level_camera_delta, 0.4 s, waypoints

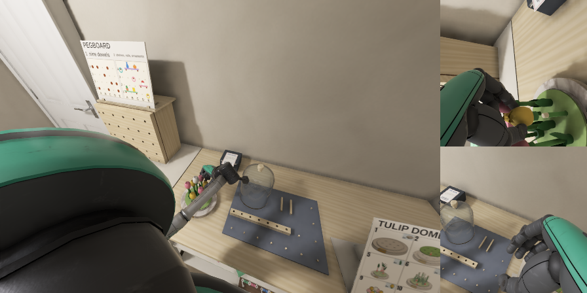R 400 236 117, -40 91 12, 29 1 96, 30, tips 15 24 125, 21 69 126, 4 70 125, -12 70 122, -28 72 109. L -69 573 444, -51 86 -7, 13 0 -99, 10, tips 15 -30 124, 16 -65 125, 7 -44 63, -10 -42 56, -22 -42 51. Base. Head 42 38. Camera 716, 0 62 79, 100 0 0

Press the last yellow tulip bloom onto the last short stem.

R500500500500500500499t500500500i500500500m500499500l500500500 L499511500500500500490t501489497i501511497m500500500r499501501l501501500 B500500500
